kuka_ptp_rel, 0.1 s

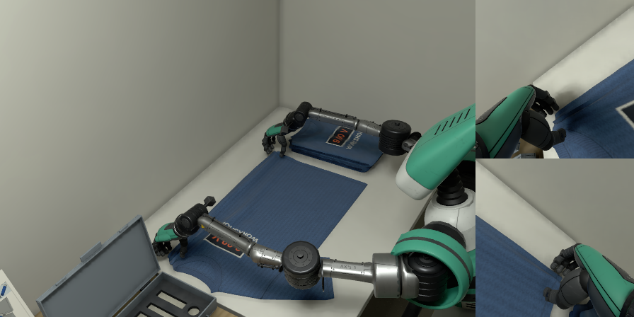R joints 106 27 -83 33 80 -55 7, 805 -308 35, 0 0 -100, 100 0 0, 37, tips 15 21 124, 21 72 125, 4 73 125, -12 73 122, -28 75 109. L joints 102 26 -70 32 70 -57 6, 806 304 37, 0 -2 -100, -100 0 0, 36, tips 15 -22 124, 21 -73 125, 4 -73 125, -12 -73 122, -28 -75 109. Torso joints 115. Base. Camera -79 1255 1255, 46 -68 -57, -84 -54 -4

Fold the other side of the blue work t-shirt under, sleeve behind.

R: PTP_REL {A1 0.29, A2 -0.02, A3 0.10, A4 -0.03, A5 -0.04, A6 -0.33, A7 -0.05}
R: GRIP(36.9)
L: PTP_REL {A1 0.22, A2 0.21, A3 0.05, A4 0.44, A5 -0.09, A6 -0.37, A7 0.22}
L: GRIP(36.2)
